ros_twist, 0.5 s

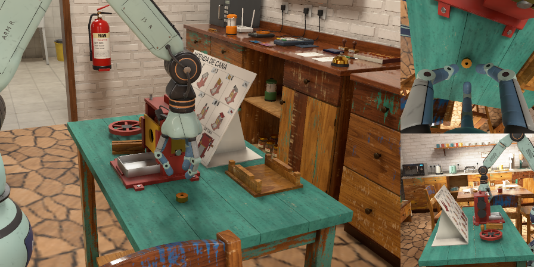R 398 -51 85, 0 0 -100, 97 -23 0, 38, tips 0 -27 147, 24 13 146, -23 13 147. Base. Camera 27 -997 540, 38 86 -34, 92 -40 2

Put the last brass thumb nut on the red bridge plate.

twist: {linear: {x: -0.005, y: -0.009, z: -0.047}, angular: {x: 0.01, y: -0.01, z: 0.47}}
gripper: {position: 0.039}
thumb: {thumb_x: 0.000, thumb_y: 0.000, thumb_z: 0.000}
index: {index_x: 0.000, index_y: 0.000, index_z: 0.000}
middle: {middle_x: 0.000, middle_y: 0.000, middle_z: 0.000}
cmd_vel: {linear: {x: 0.000, y: 0.000}, angular: {z: 0.000}}
